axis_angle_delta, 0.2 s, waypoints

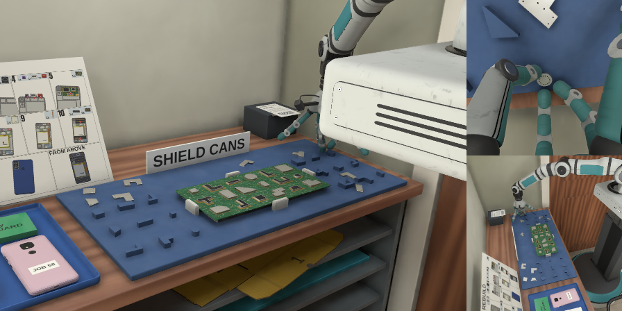R 607 -452 28, 0 0 -100, 38 -93 0, 23, tips 0 -19 146, 111 -36 131, 12 16 146, -11 16 147, -112 -37 130. Base. Camera -129 623 474, 66 -66 -36, -69 -72 5

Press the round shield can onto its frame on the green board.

position: -0.1 0.0 -0.1; gripper: 1.1; thumb: 0.0 0.4 0.0; index: 0.2 -0.1 -0.2; middle: -0.6 -0.8 0.0; ring: 0.3 -0.4 0.0; little: -0.1 0.0 -0.1
base: 0.0 0.0 0.0
